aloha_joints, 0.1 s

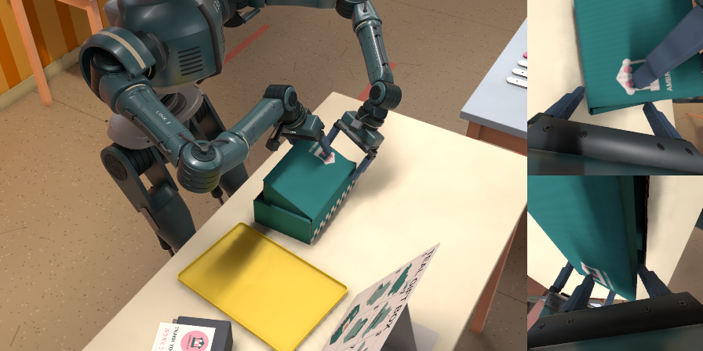R joints 76 19 -94 112 -120 65 4, 383 68 115, 21 39 -90, -97 -2 -23, 77. L joints 86 32 -110 81 123 -66 -70, 447 100 75, -33 -39 -86, -92 32 21, 104. Torso joints 381. Base. Camera 989 -1040 1179, -42 61 -68, 84 54 -3
[1.494, 0.563, -1.917, 1.414, 2.149, -1.155, -1.221, 0.95, 1.327, 0.336, -1.641, 1.954, -2.096, 1.139, 0.062, 0.70, 0.381, 0.000, 0.000, 0.000]

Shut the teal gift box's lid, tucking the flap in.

[1.489, 0.567, -1.924, 1.428, 2.131, -1.128, -1.216, 0.94, 1.312, 0.334, -1.634, 1.924, -2.007, 1.132, 0.027, 0.70, 0.381, 0.000, 0.000, 0.000]
